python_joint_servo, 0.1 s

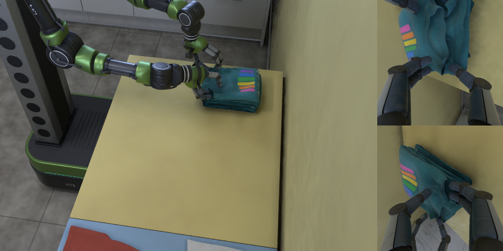R joints 6 9 82 69 -37 107, 686 -177 838, 54 30 -79, -69 -38 -62, 34, tips 0 -26 146, 12 25 146, -12 25 146. L joints -27 29 67 0 -95 13, 671 -60 841, 64 -17 -75, -73 18 -66, 33, tips 0 26 145, 12 -24 146, -12 -24 146. Torso joints 627. Base. Camera 777 -1295 1994, -10 63 -77, 99 16 0
right.servo_j([0.112, 0.153, 1.431, 1.208, -0.652, 1.869])
right.gripper.move(0.034)
right.move_thumb(0.000, -0.026, 0.146)
right.move_index(0.012, 0.025, 0.146)
right.move_middle(-0.012, 0.025, 0.146)
left.servo_j([-0.474, 0.508, 1.165, -0.001, -1.650, 0.225])
left.gripper.move(0.033)
left.move_thumb(0.000, 0.026, 0.145)
left.move_index(0.012, -0.024, 0.146)
left.move_middle(-0.012, -0.024, 0.146)
torso.move(0.627)
base.move(0.000, 0.000, 0.000)

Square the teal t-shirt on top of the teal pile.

right.servo_j([0.106, 0.166, 1.403, 1.222, -0.641, 1.850])
right.gripper.move(0.035)
right.move_thumb(0.000, -0.027, 0.145)
right.move_middle(-0.012, 0.025, 0.147)
left.servo_j([-0.472, 0.529, 1.125, -0.001, -1.632, 0.222])
left.move_index(0.012, -0.025, 0.146)
left.move_middle(-0.012, -0.025, 0.146)
